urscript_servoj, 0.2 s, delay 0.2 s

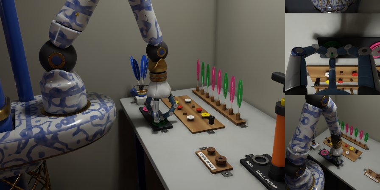R joints 12 27 5 135 -8 18 -53, 376 -43 28, -1 0 -100, 61 80 -1, 28, tips 0 -24 132, 18 10 132, -18 10 132. Torso joints 533. Base. Camera -19 -911 475, 34 88 -35, 92 -38 -6
servoj([0.2080, 0.4772, 0.0848, 2.3571, -0.1402, 0.3161, -0.9197])
rq_move(205)
set_thumb([0.000, -0.024, 0.132])
set_index([0.018, 0.010, 0.132])
set_middle([-0.018, 0.010, 0.132])
set_torso([0.533])
set_base([0.000, 0.000, 0.0000])

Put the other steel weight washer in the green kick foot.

servoj([0.2007, 0.5027, 0.0768, 2.3563, -0.1464, 0.2903, -0.9135])
rq_move(232)
set_thumb([0.000, -0.022, 0.131])
set_index([0.016, 0.008, 0.130])
set_middle([-0.016, 0.009, 0.131])
